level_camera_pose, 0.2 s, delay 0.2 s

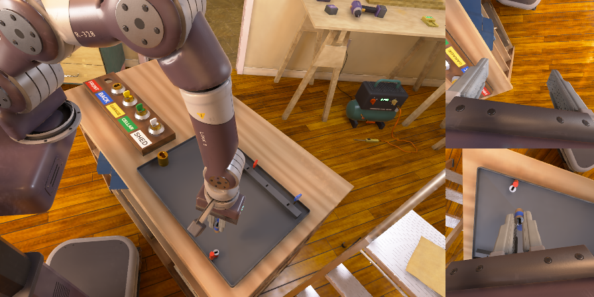R 34 604 284, 1 100 0, -93 1 37, 14. L -600 455 639, 0 100 0, -99 0 -11, 94. Base. Camera 1555, 6 76 65, 100 -7 0
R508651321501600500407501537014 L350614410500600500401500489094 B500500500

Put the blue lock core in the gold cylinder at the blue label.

R494650343500600500409500542006
